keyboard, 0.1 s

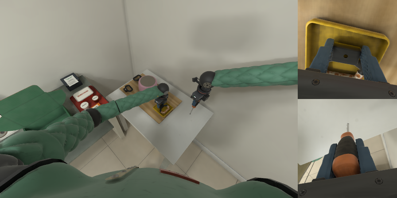R 301 659 447, 0 100 0, 83 0 56, 29. L 96 875 572, 0 100 0, 72 0 70, 45. Base. Head 5 53. Camera 1662, 0 81 59, 100 0 0

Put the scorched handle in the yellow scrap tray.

R> x29 L> x10
